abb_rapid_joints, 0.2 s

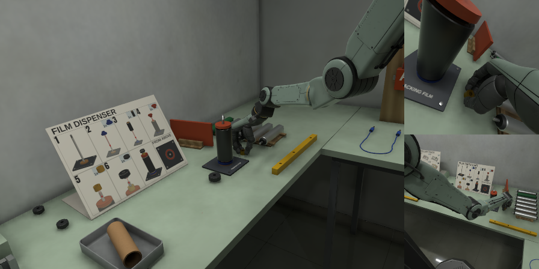R joints -21 26 50 18 -42 -30, 660 287 20, 0 0 -100, 75 66 0, 15, tips 20 38 148, 31 72 150, 8 72 150, -13 48 74. Torso joints 801. Camera -444 449 538, 93 0 -37, -3 -100 -8
MoveAbsJ [-21.0,26.3,49.8,18.0,-42.3,-29.9], vmax, fine, tool0;
g_MoveTo 14.9;
Set_thumb [20.2,38.2,147.9];
Set_index [31.1,72.2,149.9];
Set_middle [8.0,72.3,149.6];
Set_ring [-13.3,48.3,73.7];
Set_torso [800.5];

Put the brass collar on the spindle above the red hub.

MoveAbsJ [-21.0,26.2,50.0,18.0,-42.4,-29.9], vmax, fine, tool0;
g_MoveTo 0.5;
Set_thumb [21.2,58.4,141.3];
Set_index [28.9,60.7,146.1];
Set_middle [7.6,62.1,145.3];
Set_ring [-13.3,49.3,70.7];
